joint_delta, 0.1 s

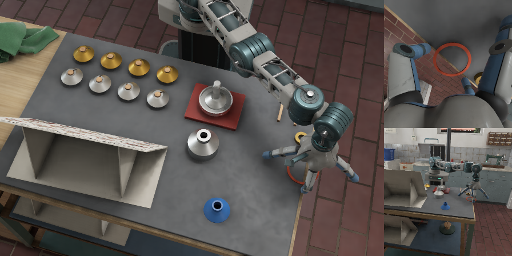R joints -17 -29 87 3 -20 90 -112, 577 461 28, 0 0 -100, -100 4 0, 109, tips 0 -63 158, 124 0 138, 0 66 158, -124 0 138. Torso joints 562. Base. Camera 1201 278 1238, -48 -12 -87, -25 97 0

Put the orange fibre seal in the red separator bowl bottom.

R493508516483501501498493t500503500i501500499m500496500r500500500 B500500500
